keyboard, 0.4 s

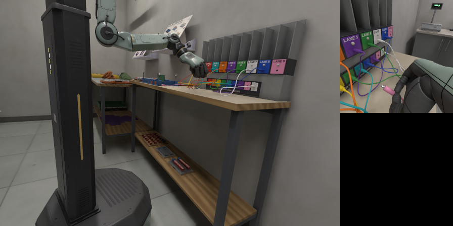R 180 8 959, 41 86 29, 58 0 -82, 0, tips 22 45 129, 25 63 131, 8 53 77, -13 51 68. Base. Camera 934, 2 23 97, 100 -7 0

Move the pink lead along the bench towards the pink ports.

> d7 f23 s24 e15
